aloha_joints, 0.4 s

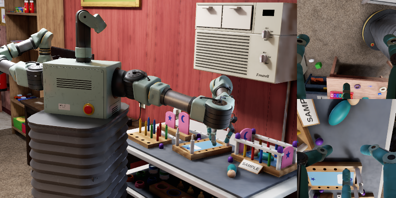R joints 112 116 -104 124 -139 125 38, 192 -548 133, 0 0 -100, -29 96 0, 61, tips 0 -39 147, 33 19 147, -34 19 147. L joints 98 71 -71 117 -133 146 -99, 369 372 288, 0 0 -100, 0 -100 0, 142, tips 0 82 147, 71 -41 147, -71 -41 147. Torso joints 315. Base. Camera -1393 -652 669, 94 25 -23, 26 -97 2
[1.707, 1.238, -1.237, 2.050, -2.326, 2.552, -1.723, 1.00, 0.000, 0.082, 0.147, 0.071, -0.041, 0.147, -0.071, -0.041, 0.147, 1.960, 2.030, -1.819, 2.169, -2.418, 2.177, 0.669, 0.43, 0.000, -0.039, 0.147, 0.033, 0.019, 0.147, -0.034, 0.019, 0.147, 0.315, 0.000, 0.000, 0.000]

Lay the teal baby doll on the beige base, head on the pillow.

[1.709, 1.237, -1.238, 2.049, -2.327, 2.554, -1.724, 1.00, 0.000, 0.082, 0.147, 0.071, -0.041, 0.147, -0.071, -0.041, 0.147, 2.000, 2.158, -1.935, 1.974, -2.475, 2.042, 0.704, 0.43, 0.000, -0.038, 0.147, 0.033, 0.019, 0.147, -0.033, 0.019, 0.147, 0.314, 0.000, 0.000, 0.000]
